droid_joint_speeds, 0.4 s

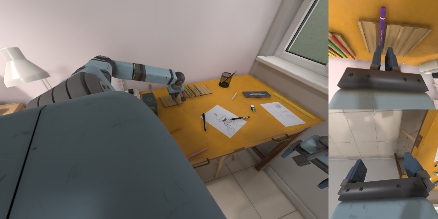R joints 81 9 -90 83 -98 87 -105, 588 53 182, 0 0 -100, 0 100 0, 94. L joints 20 77 -39 88 58 -71 92, 491 724 49, 6 32 -94, -98 19 0, 14. Torso joints 274. Camera 104 75 601, 32 67 -67, 90 -43 0

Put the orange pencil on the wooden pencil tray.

[0.00, 0.00, 0.00, 0.00, 0.00, 0.00, 0.00, 0.00, -0.32, 0.44, -0.12, 0.73, -0.01, 0.53, -0.35, 0.70, 0.000]
